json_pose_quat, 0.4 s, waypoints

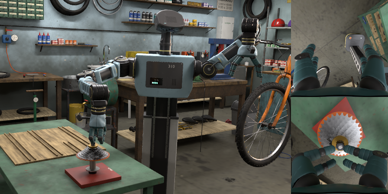R 586 -277 144, 0 0 -100, -100 0 0, 15, tips 19 -16 109, 19 16 109, -19 15 109, -19 -16 109. L 353 369 444, 0 0 -100, 0 -100 0, 112, tips 19 66 131, 19 -66 131, -19 -66 131, -19 66 131. Base. Camera 1946 -57 595, -98 -2 -17, -3 100 4
{"right": {"position": [0.586, -0.277, 0.144], "rotation": [0.001, 0.706, -0.708, 0.002], "gripper": 0.015, "thumb": [0.019, -0.016, 0.109], "index": [0.019, 0.016, 0.109], "middle": [-0.019, 0.015, 0.109], "ring": [-0.019, -0.016, 0.109]}, "left": {"position": [0.353, 0.369, 0.444], "rotation": [0.001, 1.000, 0.000, -0.001], "gripper": 0.112, "thumb": [0.019, 0.066, 0.131], "index": [0.019, -0.066, 0.131], "middle": [-0.019, -0.066, 0.131], "ring": [-0.019, 0.066, 0.131]}, "base": [0.000, 0.000, 0.000]}

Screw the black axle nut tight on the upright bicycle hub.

{"right": {"position": [0.569, -0.285, 0.143], "rotation": [0.002, 0.961, -0.277, -0.002], "middle": [-0.019, 0.015, 0.108], "ring": [-0.019, -0.015, 0.108]}, "left": {"rotation": [0.000, 1.000, 0.000, 0.000]}}
